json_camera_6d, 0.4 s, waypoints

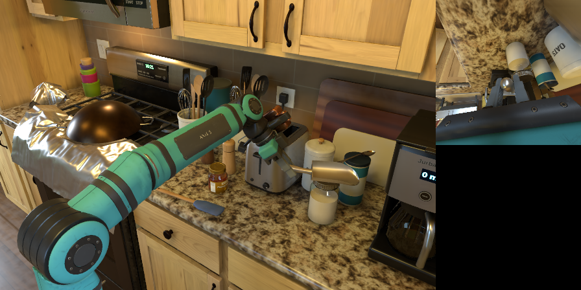R 213 73 1020, 63 73 25, 21 -47 86, 22. Camera 752, -2 -88 -48
{"arm": {"position": [0.213, 0.073, 1.020], "rotation": [-0.744, 0.491, 0.453, 0.208, -0.475, 0.855], "gripper": 0.022}}

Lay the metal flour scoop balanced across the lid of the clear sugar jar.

{"arm": {"position": [0.240, 0.066, 1.046], "rotation": [-0.747, 0.515, 0.420, 0.152, -0.483, 0.863], "gripper": 0.000}}
